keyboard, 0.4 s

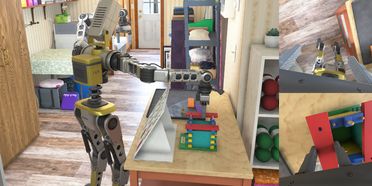R 324 651 1475, 0 100 0, -17 0 -99, 39. L -123 393 2224, 0 100 0, 73 0 -69, 110. Base. Camera 797, -1 34 94, 100 3 0

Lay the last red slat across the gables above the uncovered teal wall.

R> f15 x10
